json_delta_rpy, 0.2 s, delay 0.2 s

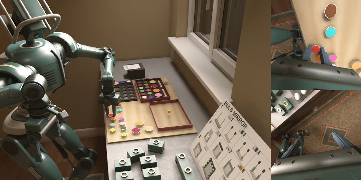R 321 -451 319, 0 0 -100, 0 -100 0, 110. L 316 175 30, 0 1 -100, 100 -6 0, 28. Base. Camera 754 -1053 878, -20 86 -48, 98 21 -3

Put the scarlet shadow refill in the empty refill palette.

{"left": {"position": {"x": -0.7, "y": 0.7, "z": 12.0}, "grip": 0.23}}
